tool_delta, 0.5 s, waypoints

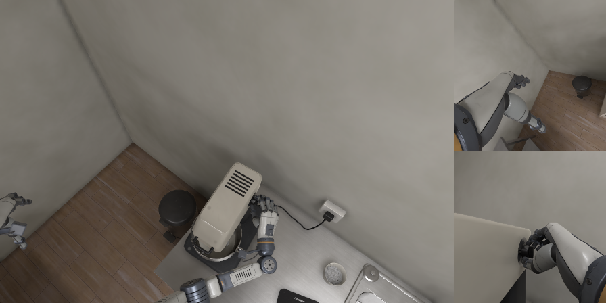R 112 1088 390, -32 38 87, 42 -76 49, 28, tips 15 25 124, 21 68 125, 4 69 126, -12 69 122, -27 70 109. L -525 788 227, 0 100 0, 26 0 -97, 96, tips 15 12 123, 21 -106 124, 4 -106 125, -13 -107 122, -28 -104 102. Camera 2289, 1 87 49, 100 -1 0

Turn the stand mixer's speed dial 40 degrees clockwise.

R500500500500500500478t504538484i499478493m500488496r500493500l500493500 L500500500
